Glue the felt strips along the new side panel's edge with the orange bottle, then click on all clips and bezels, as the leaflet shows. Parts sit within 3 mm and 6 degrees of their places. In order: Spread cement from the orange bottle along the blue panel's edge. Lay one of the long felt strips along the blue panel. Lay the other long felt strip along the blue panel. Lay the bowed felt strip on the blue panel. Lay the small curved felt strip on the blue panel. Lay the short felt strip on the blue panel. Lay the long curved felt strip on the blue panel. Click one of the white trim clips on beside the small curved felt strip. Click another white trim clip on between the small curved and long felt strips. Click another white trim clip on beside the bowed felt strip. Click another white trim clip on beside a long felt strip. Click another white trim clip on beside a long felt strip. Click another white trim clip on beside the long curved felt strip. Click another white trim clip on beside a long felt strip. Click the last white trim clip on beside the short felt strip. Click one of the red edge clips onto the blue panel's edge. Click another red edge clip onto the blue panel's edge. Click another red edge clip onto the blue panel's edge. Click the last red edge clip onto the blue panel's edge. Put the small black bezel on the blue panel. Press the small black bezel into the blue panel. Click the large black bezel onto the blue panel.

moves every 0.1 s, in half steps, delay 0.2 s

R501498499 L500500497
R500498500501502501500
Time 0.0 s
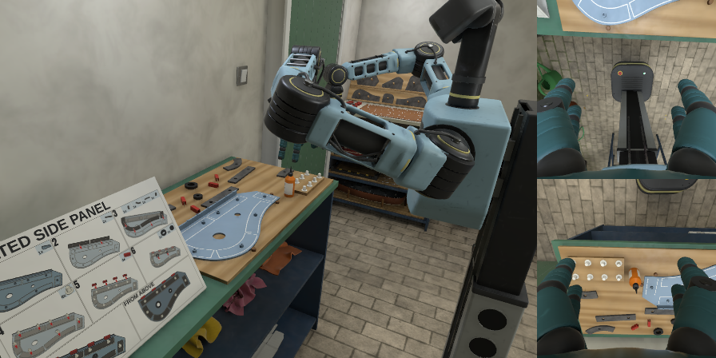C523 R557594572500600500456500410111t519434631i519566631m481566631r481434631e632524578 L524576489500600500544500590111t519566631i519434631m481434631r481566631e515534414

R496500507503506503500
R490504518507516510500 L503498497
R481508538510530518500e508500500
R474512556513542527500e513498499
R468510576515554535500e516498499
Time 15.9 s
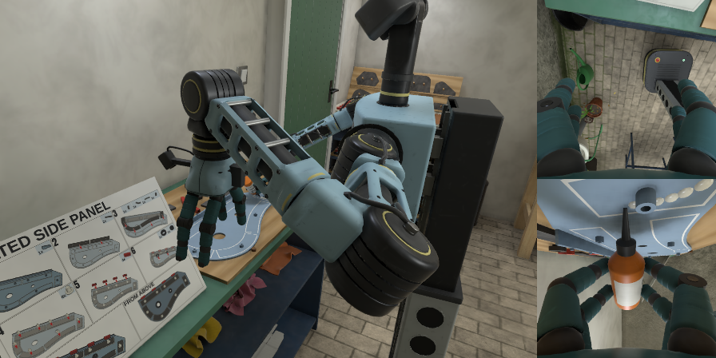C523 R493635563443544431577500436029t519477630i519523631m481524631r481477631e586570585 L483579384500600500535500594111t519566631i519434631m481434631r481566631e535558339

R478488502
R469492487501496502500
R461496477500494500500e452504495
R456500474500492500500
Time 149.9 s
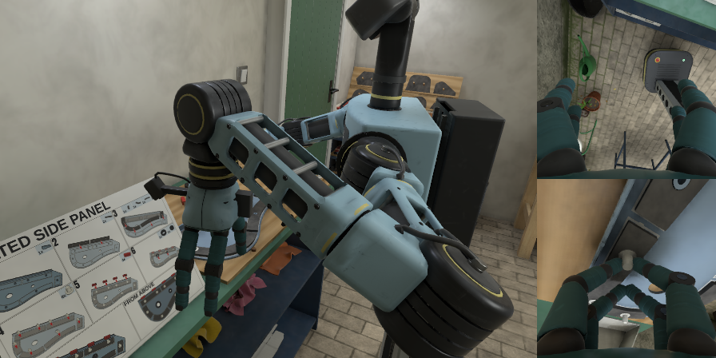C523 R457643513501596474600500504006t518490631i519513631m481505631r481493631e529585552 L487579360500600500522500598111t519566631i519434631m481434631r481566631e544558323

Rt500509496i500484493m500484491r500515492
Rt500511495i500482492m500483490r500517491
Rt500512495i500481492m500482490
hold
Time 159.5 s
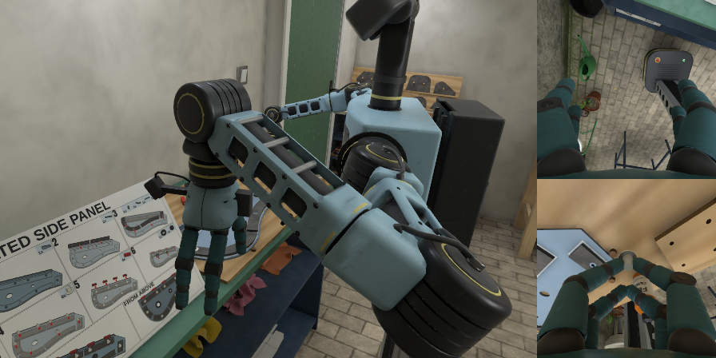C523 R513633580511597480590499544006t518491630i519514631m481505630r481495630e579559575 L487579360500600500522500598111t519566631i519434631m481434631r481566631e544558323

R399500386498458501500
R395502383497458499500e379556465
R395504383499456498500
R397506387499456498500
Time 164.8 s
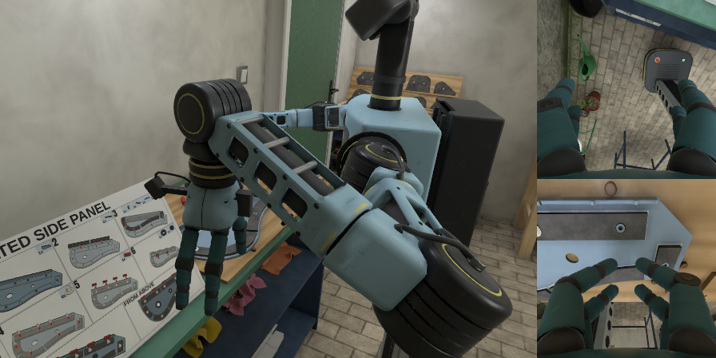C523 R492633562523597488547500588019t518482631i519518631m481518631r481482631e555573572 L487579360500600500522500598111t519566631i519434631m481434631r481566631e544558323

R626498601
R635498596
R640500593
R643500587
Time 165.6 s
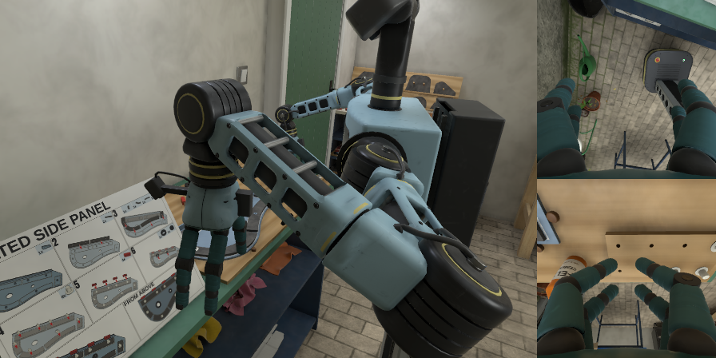C523 R536633597523597487547500588019t518482631i519518631m481518631r481482631e588550573 L487579360500600500522500598111t519566631i519434631m481434631r481566631e544558323

R577510535
R541506517
hold
hold
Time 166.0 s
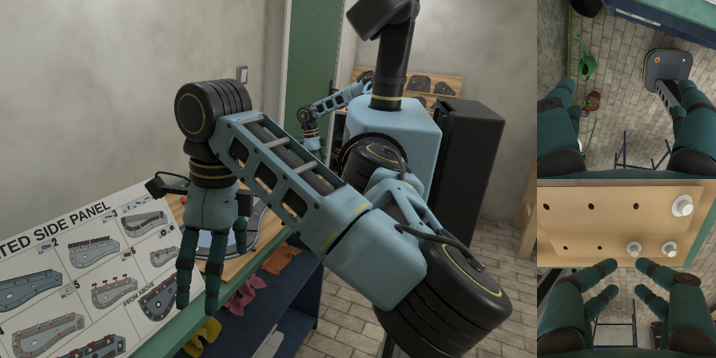C523 R556635607523597487547501588019t518482631i519518631m481518631r481482631e594544570 L487579360500600500522500598111t519566631i519434631m481434631r481566631e544558323

hold
hold
hold
hold
R501500497
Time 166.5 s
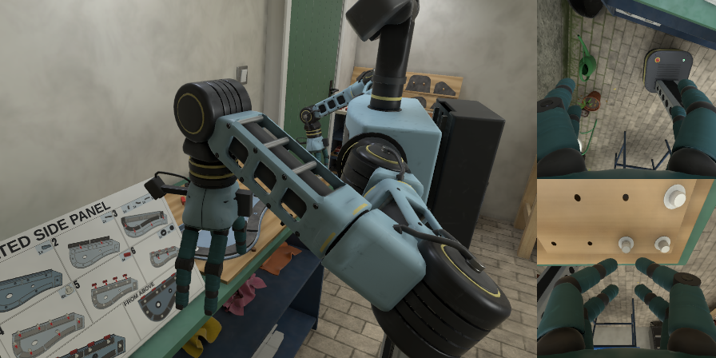C523 R558635608523596488547500588019t518482631i519518631m481518631r481482631e595544570 L487579360500600500522500598111t519566631i519434631m481434631r481566631e544558323

hold
R501498497
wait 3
R502512499
R502526499
R501540497
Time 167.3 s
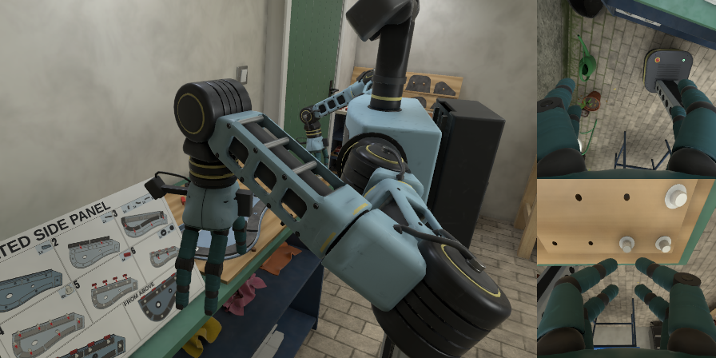C523 R558635607523596488547500588019t518482631i519518631m481518631r481482631e595544570 L487579360500600500522500598111t519566631i519434631m481434631r481566631e544558323

R499544498501500502500t501504500i500495500m500496500r500504500
R499534498
R502518499t500504500m500496500r500504500
R502506499t500504500i500495500m500496500r500504500
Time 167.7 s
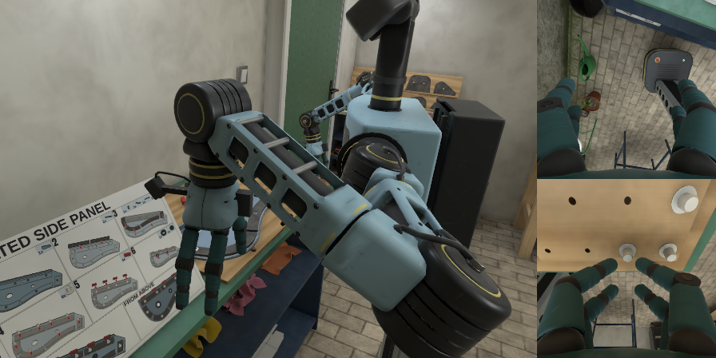C523 R558641607523596487547500588018t518483631i519517631m481517631r481483631e593546571 L487579360500600500522500598111t519566631i519434631m481434631r481566631e544558323

Rt500504500i500495500m500496500r500504500
Rt500499500i500501500m500496500r500504500
Ri500501499m500496500r500504500
Rm500496500r500504500
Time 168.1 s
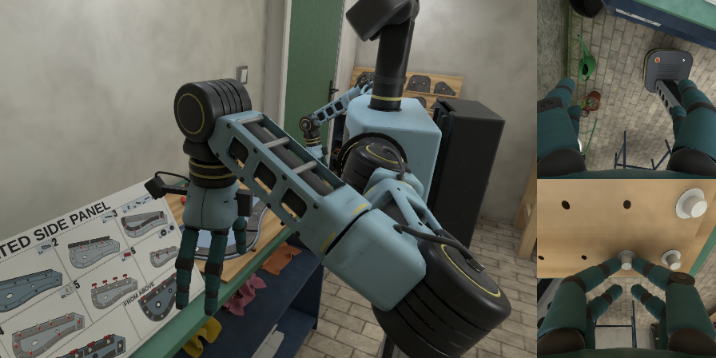C523 R558643607523597488547500588009t519487631i519513632m481512631r481488631e592547571 L487579360500600500522500598111t519566631i519434631m481434631r481566631e544558323

Rm500496500r500504500
Rm500495500r500504500
Rt500502500i500497499m500497499r500503499
R502492499t500507497i500489496m500491495r500509495
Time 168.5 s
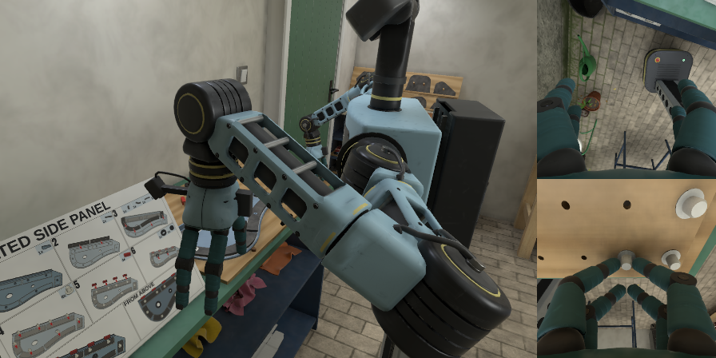C523 R558643607523597488547500588012t519486631i519514631m481508631r481492631e592547571 L487579360500600500522500598111t519566631i519434631m481434631r481566631e544558323

R499482498t500504500i500496500m500497500r500503500
R496466498t500502500i500498500m500496499r500504499
R487454494500496500500t500506498i500491496m500489495r500511495
R455454483500486500500t500511495i500483492m500482490r500518490
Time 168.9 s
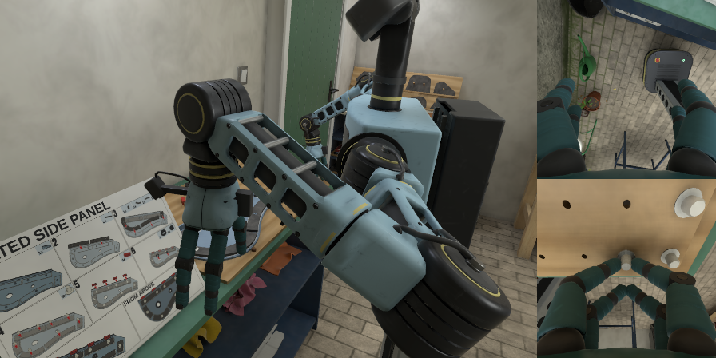C523 R558642607523597488547500588008t519488630i519512630m481506631r481494630e593547571 L487579360500600500522500598111t519566631i519434631m481434631r481566631e544558323

R413462471499474503500i500482491m500481489r500519489
R375476456500464504500t500511495i500482492m500481490r500519490
R360484446500458504500
R358490434500456504500
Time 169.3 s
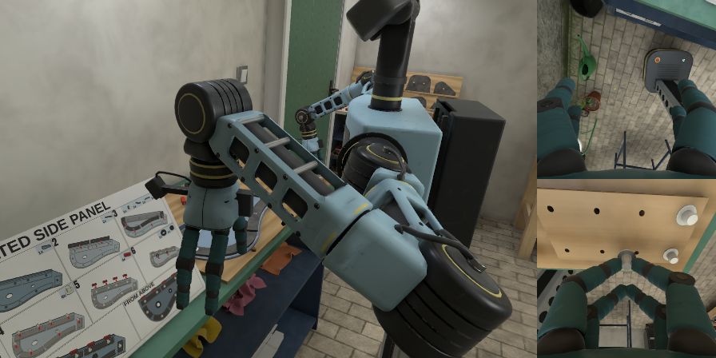C523 R551635605523597490540500592006t519489630i519512630m481505631r481495630e593546571 L487579360500600500522500598111t519566631i519434631m481434631r481566631e544558323

R365494423499454503500
R376496406501452502500
R388496392501450502500
R405498377501448502500t500507498i500488495m500487494r500513494
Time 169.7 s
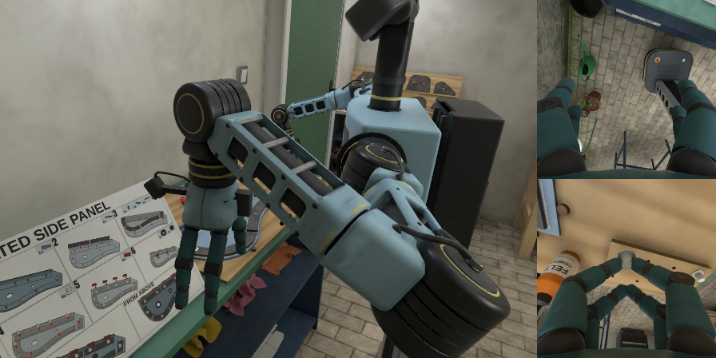C523 R526633595523597496515501599006t519489630i519512630m481505631r481495631e583555574 L487579360500600500522500598111t519566631i519434631m481434631r481566631e544558323

R423500364501450502500t500505498i500490496m500488495r500511495e432546496
R443502355500450500500t500504499i500492497m500490496r500510496
R458502348501452497500i500493497m500491496r500509496
R470506345501454497500t500505498i500492497m500490495r500510495
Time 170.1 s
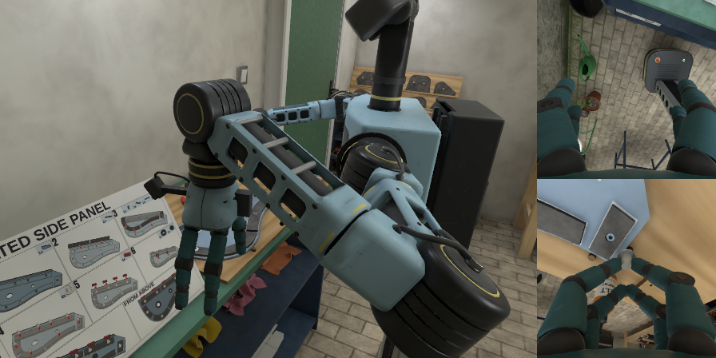C523 R508632574523597504484500599007t519488631i519512630m481505631r481494631e571566575 L487579360500600500522500598111t519566631i519434631m481434631r481566631e544558323

R479508349501458497500t500506497i500491496m500489494r500511494
R487510377499466498500t500507497i500490496m500488494r500512494
R494510413499478498500
R498508454499488498500i500488496m500487494r500513494
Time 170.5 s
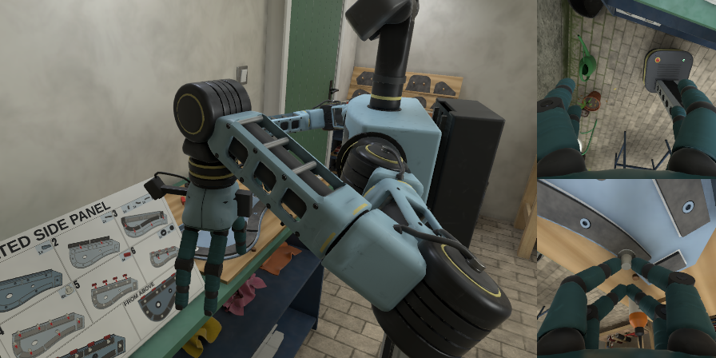C523 R502633548522597512456499590007t519488630i519512630m481505631r481494631e559574572 L487579360500600500522500598111t519566631i519434631m481434631r481566631e544558323

R502504480i500488495
hold
hold
hold
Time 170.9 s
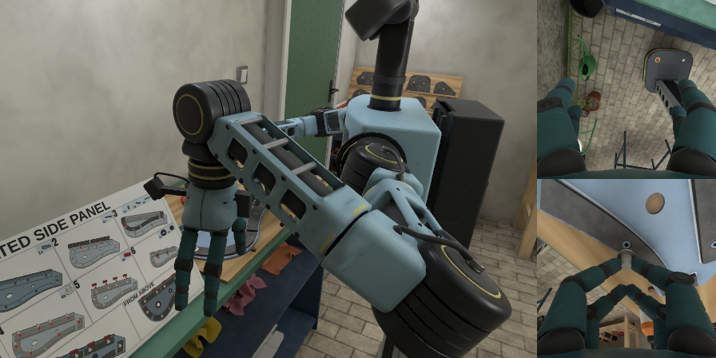C523 R501635536522596514447499585007t519488630i519512631m481505631r481494631e553578569 L487579360500600500522500598111t519566631i519434631m481434631r481566631e544558323

hold
hold
R502500503
hold
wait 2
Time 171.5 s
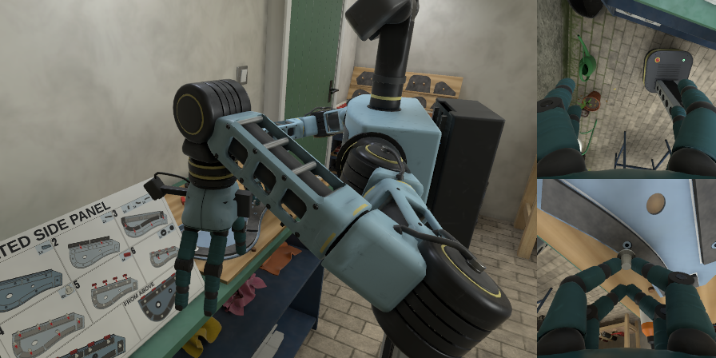C523 R501635536522596514447500585007t519488630i519512630m481505631r481494631e553578569 L487579360500600500522500598111t519566631i519434631m481434631r481566631e544558323

R504506502
R504512502498500501500
R505526504
R504534502
R504534502
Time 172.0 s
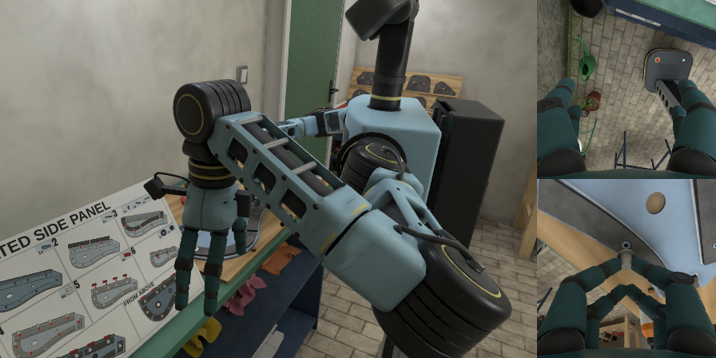C523 R501636536522597514447500585007t519488630i519512630m481505631r481494631e554578569 L487579360500600500522500598111t519566631i519434631m481434631r481566631e544558323

R504530500
R503524501
R502522499
R502518499t500505498i500492496m500490495r500510495
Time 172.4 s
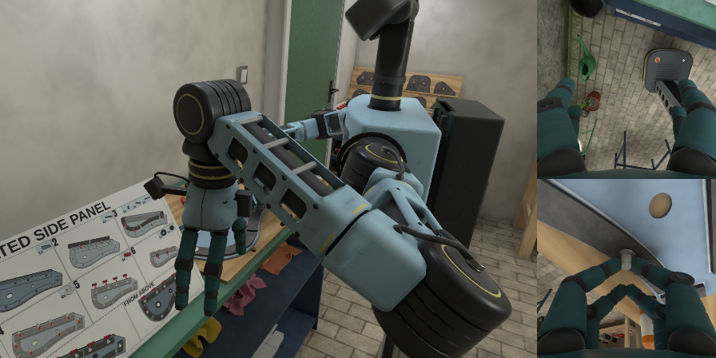C523 R501642537522597513447500585007t519488630i519512630m481505631r481494631e554580569 L487579360500600500522500598111t519566631i519434631m481434631r481566631e544558323

R503520501t500506498i500490496m500488494r500512494
Rt500507498i500488495m500486493r500514493
Rt500508497i500486495m500484492r500516492
Rt500510497i500484494m500483491r500517491
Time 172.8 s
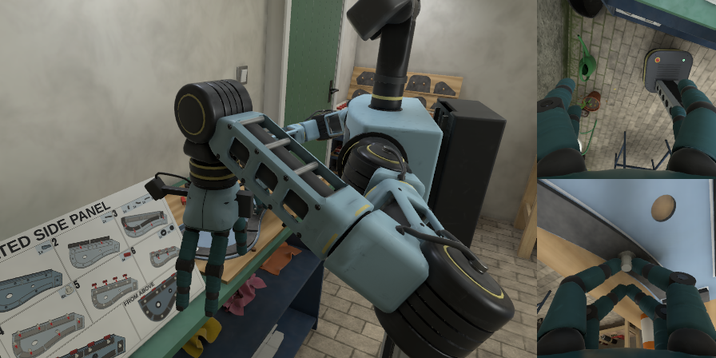C523 R501644537521597513447500585006t518489630i519512630m481505631r481494631e554580569 L487579360500600500522500598111t519566631i519434631m481434631r481566631e544558323

Rt500511496i500483493m500481490r500519490
hold
R501514502t500508497i500487495m500486493r500515493
R501510502t500503499i500495499m500495498r500505498
R501504502t500499500i500501500m500501500r500499500
R501500502t500497500i500504500m500503500r500497500
R501496502t500495500i500505500m500504499r500496499
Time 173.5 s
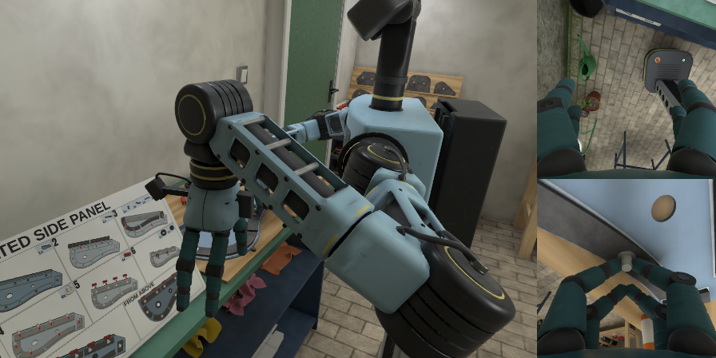C523 R501644537521597513447500585006t518489630i519512630m481505631r481494631e554580569 L487579360500600500522500598111t519566631i519434631m481434631r481566631e544558323

hold
R502492499m500503500
R503486498t500500501i500499500m500508500r500493500
R503474501i500499501
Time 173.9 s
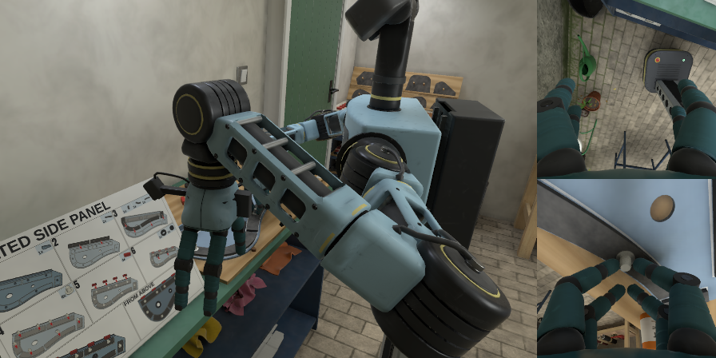C523 R501643537522597513447500585015t518484630i519516629m481509631r481490631e554580569 L486579360500600500522500598111t519566631i519434631m481434631r481566631e544558323

R504458507500502500500t500500501i500500501m500506500
R506446522500506500500t500498500i500502501m500504500r500496500
R516446558500516500500t501498500i500502501
R527452600499528503500
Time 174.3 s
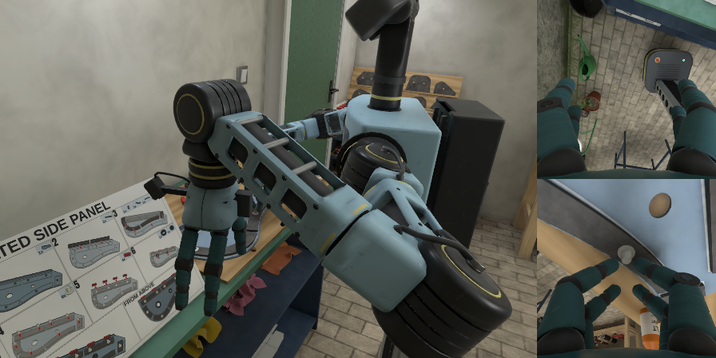C523 R501639537522597513447500585015t518484631i519516630m481516631r481484631e554579569 L487579360500600500522500598111t519566631i519434631m481434631r481566631e544558323

R537464636499540503500
R547474656499546503500
R554484659499548503500
R562488657499548503500
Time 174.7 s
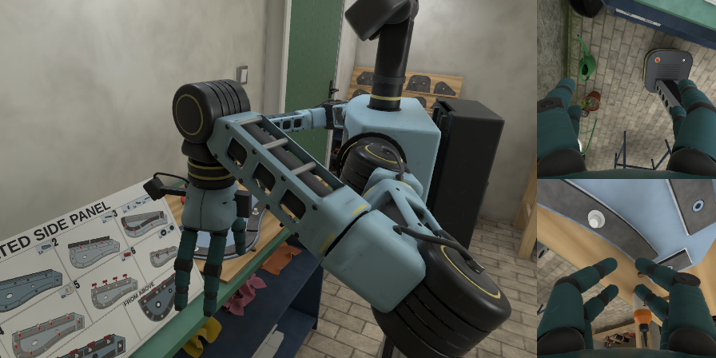C523 R505631551522597509460500592019t519482631i519518631m481518631r481482631e564571574 L487579360500600500522500598111t519566631i519434631m481434631r481566631e544558323

R568492648501546502500
R574494642501546502500
R581498635502546499500
R590502630502546499500
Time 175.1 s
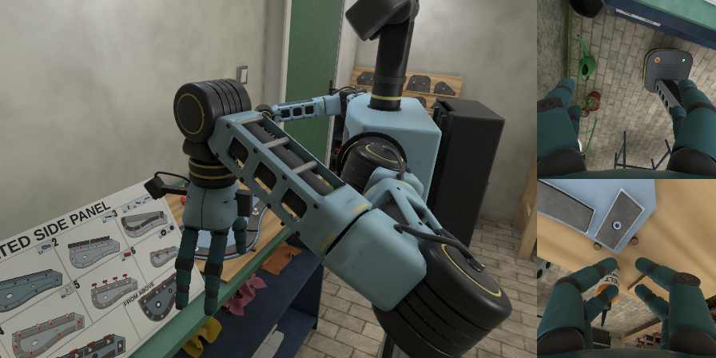C523 R515629579523597502489501599019t519482631i519518631m481518631r481482631e577560575 L487579360500600500522500598111t519566631i519434631m481434631r481566631e544558323

R603506629501546497500
R614510628501548497500
R617516621501546497500
R612522608502544496500
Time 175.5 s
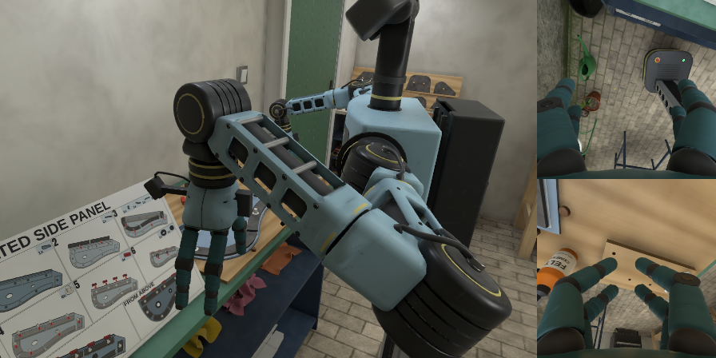C523 R530629603523597495517502599019t519482631i519518631m481518631r481482631e584554574 L487579360500600500522500598111t519566631i519434631m481434631r481566631e544558323

R589526582502534496500
R561526555502522496500
R533518527502510496500
hold
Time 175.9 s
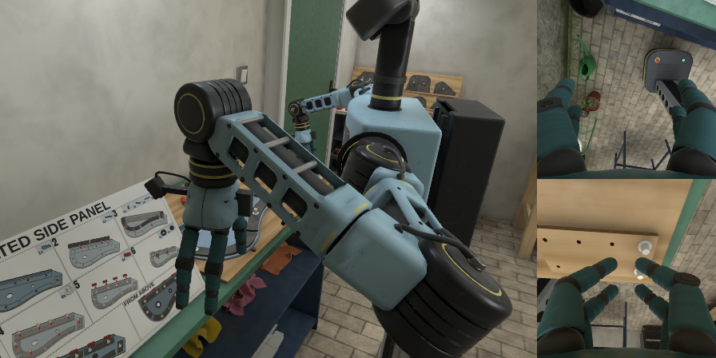C523 R549632622522597488543502590019t519482631i519518631m481518631r481482631e584554574 L487579360500600500522500598111t519566631i519434631m481434631r481566631e544558323

hold
hold
R501500497500500500500
hold
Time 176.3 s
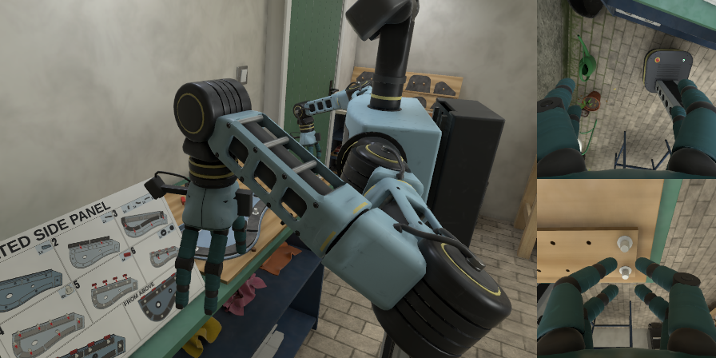C523 R553635626523597488547500588019t519482631i519518631m481518631r481482631e583556574 L487579360500600500522500598111t519566631i519434631m481434631r481566631e544558323

hold
R498512497
R495526496
R495538496
R498540497t500504500i500495500m500495500r500504500
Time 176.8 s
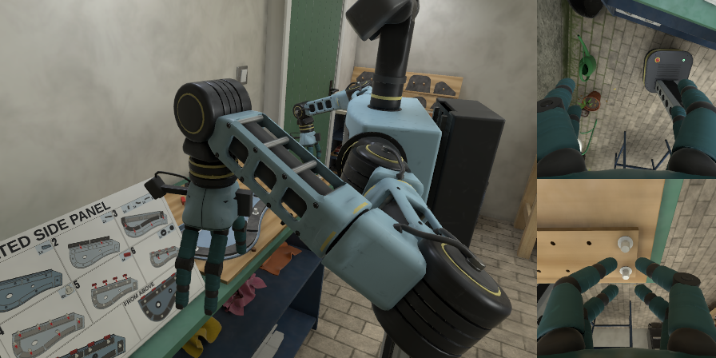C523 R553635626523597488547500588019t519482631i519518631m481518631r481482631e583556574 L487579360500600500522500598111t519566631i519434631m481434631r481566631e544558323

R501530497
R502518499i500495500
Rt500504500i500495500m500495500r500504500
R502502499i500495500m500495500r500504500
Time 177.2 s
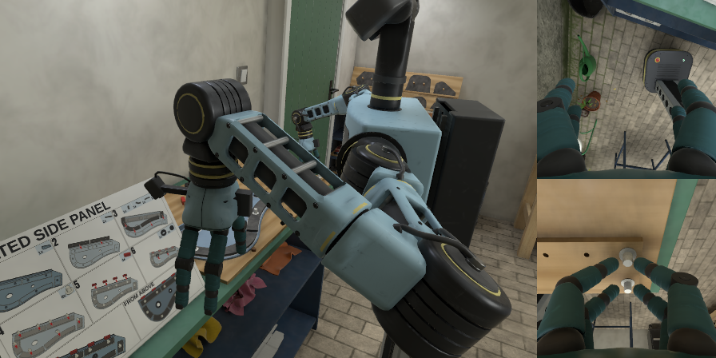C523 R552642625523597487547501588013t519485631i519515631m481515631r481484631e581560575 L487579360500600500522500598111t519566631i519434631m481434631r481566631e544558323

Rt500502500i500500499r500504500
Rt500498500i500500499m500495500r500504500
Rm500495500r500504500
Rm500495500r500504500
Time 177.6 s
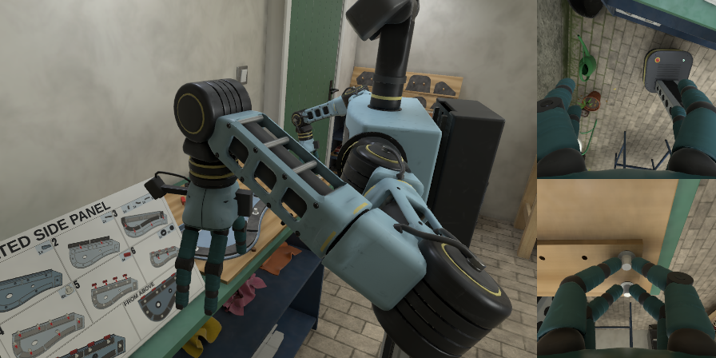C523 R552643625523597488547500588009t519487631i519513632m481510631r481488631e580560575 L487579360500600500522500598111t519566631i519434631m481434631r481566631e544558323

Rr500504500
Rr500504500
R501494497t500503499i500495498m500495497r500504498
R501488497t500508497i500488495m500488493r500511494
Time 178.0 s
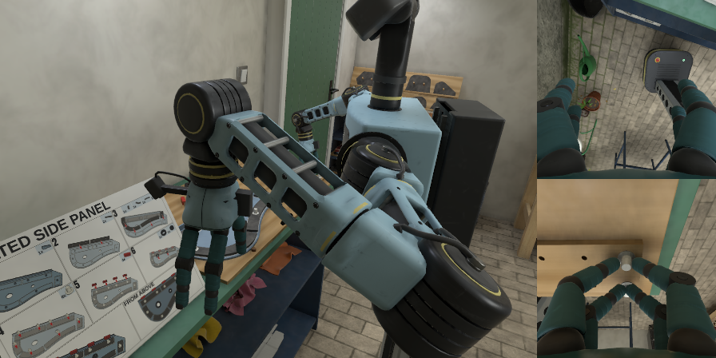C523 R552643625523597488547500588012t519485631i519514631m481506631r481492631e580560575 L487579360500600500522500598111t519566631i519434631m481434631r481566631e544558323

R501472497t500512495i500481491m500481489r500517490
R497458495r500518490
R476452475r500517491
R450458448
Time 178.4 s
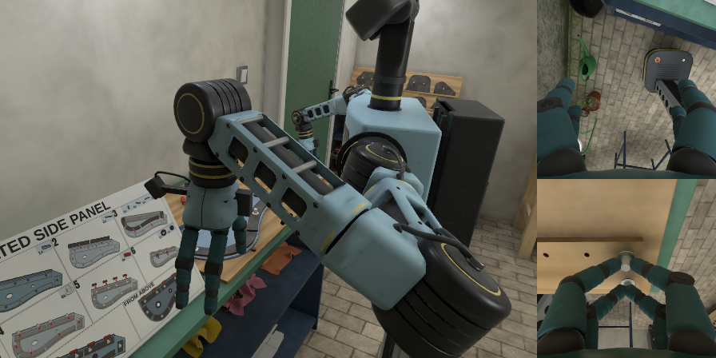C523 R552640625523597488547500588007t519488630i519511630m481504630r481494630e581559575 L487579360500600500522500598111t519566631i519434631m481434631r481566631e544558323

R420468422
R402480403
R392488394
R394492393
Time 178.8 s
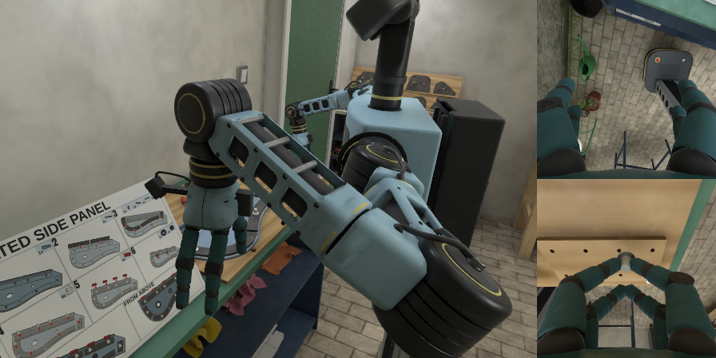C523 R542634616523597488547500588006t519488630i519511630m481504630r481494630e583555574 L487579360500600500522500598111t519566631i519434631m481434631r481566631e544558323

R394494393
R392496394
R390498391e438546502
R386498389t500509496i500485493m500484491r500515492e428548497
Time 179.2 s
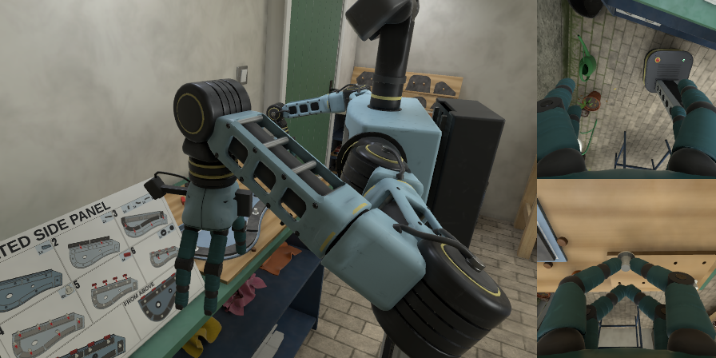C523 R523632598523597488547500588006t519488630i519511630m481504630r481494630e580559575 L487579360500600500522500598111t519566631i519434631m481434631r481566631e544558323

R385500387t500505498i500491496m500490495r500509495e413548491
R385502387t500503499i500493498m500492497r500507497
R393506392
R401508401
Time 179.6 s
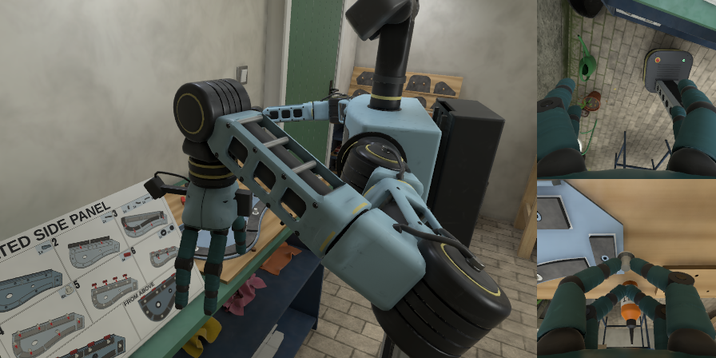C523 R503632578523597488547500588007t519488630i519511630m481504630r481493630e567567575 L487579360500600500522500598111t519566631i519434631m481434631r481566631e544558323

R423510423t500504499i500492497m500491496
R446510446t500506498i500490495m500489494r500511495
R474508472t500507497i500488494m500487493r500512494
R490504487t499508497i500487494r500513493
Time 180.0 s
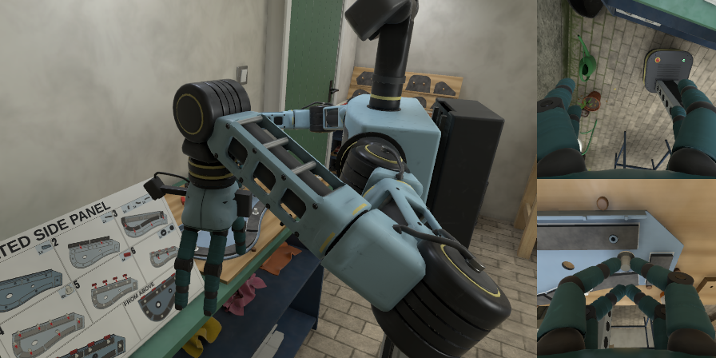C523 R486634562523596488547500588008t519487630i519511631m481504631r481493631e551575570 L486579360500600500522500598111t519566631i519434631m481434631r481566631e544558323

hold
Rt500504499i500494498m500493497r500507497
hold
hold
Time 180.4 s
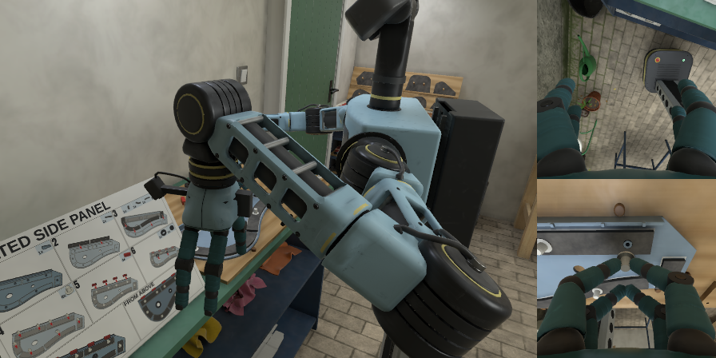C523 R484635559523597488547500588007t518487630i519511630m481504630r481493630e548576568 L487579360500600500522500598111t519566631i519434631m481434631r481566631e544558323

R504504502i500493497r500508497
R503512505
R503526505
R502536503
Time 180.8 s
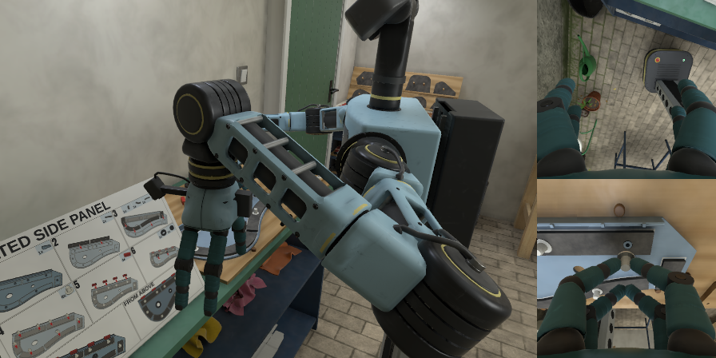C523 R484635559523597488547500588008t519487630i519511630m481504631r481492631e548576568 L487579360500600500522500598111t519566631i519434631m481434631r481566631e544558323

R503536501
R503530501
R502522499
R502520499
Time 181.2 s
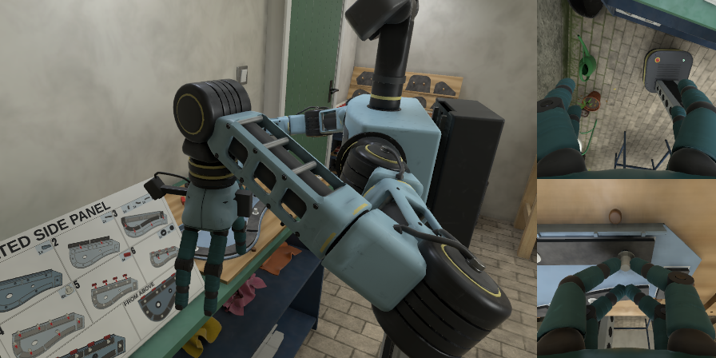C523 R484641560523597488547500588008t519487630i519511630m481504631r481492631e547578568 L487579360500600500522500598111t519566631i519434631m481434631r481566631e544558323

R502518499
R503518501t500505498i500491496m500490495r500510495
R503516501t500506498i500489496m500488494r500512494
Rt500507497i500487495m500486493r500514493
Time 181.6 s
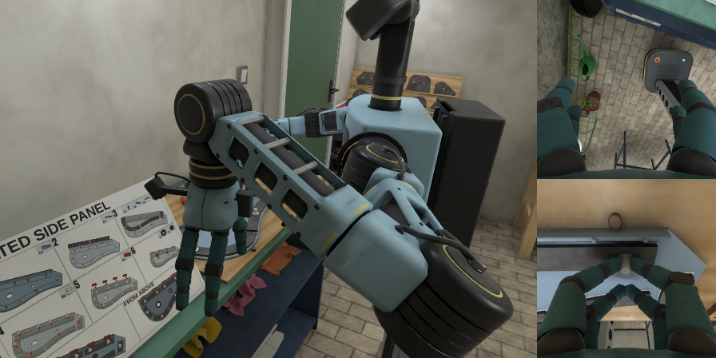C523 R484643560522597488547500588007t519488630i519511630m481504631r481492631e547579567 L487579360500600500522500598111t519566631i519434631m481434631r481566631e544558323

Rt500509497i500485494m500485492r500515493
Rt500510496i500484493m500483490r500517491
Ri500483493m500482490r500518491
Rt500508497i500487495m500487493r500514493
R503508501t500502499i500496498m500496498r500505498
R503502501t500499500i500501500m500501500r500499500
R503498501t500496500i500503500m500503500r500497500
R503496501i500504501m500503500r500496500
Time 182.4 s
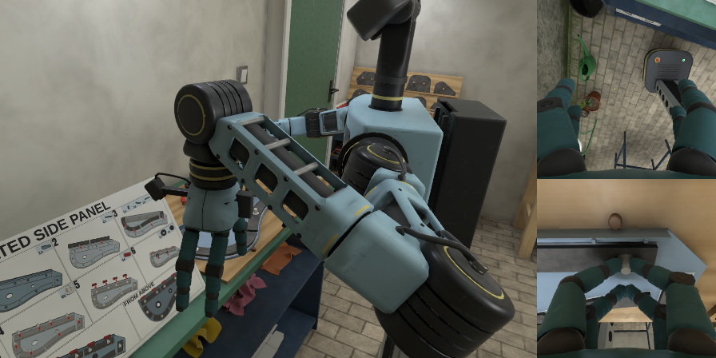C523 R484644560522597488547500588006t519488629i519511629m481504630r481493630e547579567 L487579360500600500522500598111t519566631i519434631m481434631r481566631e544558323

R504494500
R504492500
R503486501t500501500i500501500m500507500r500495500
R503480501t500500501i500501500m500509500r500495500
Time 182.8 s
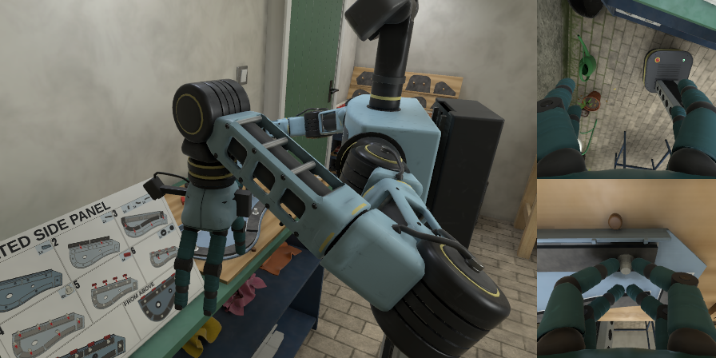C523 R484643560523597488547500588013t519485629i519514630m481507631r481489631e547579567 L486579360500600500522500598111t519566631i519434631m481434631r481566631e544558323

R504464502i500501501
R514452508t500498501i500502501m500506500r500496500
R545452532t500498501i500502501
R581464557
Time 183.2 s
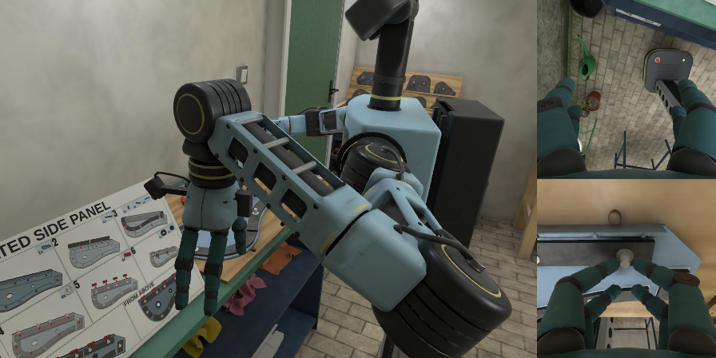C523 R484640560523597488547500588014t519484630i519515630m481515631r481485631e548578568 L487579360500600500522500598111t519566631i519434631m481434631r481566631e544558323

R606478576i500502500
R619486585
R624492589i500501500
R626494590
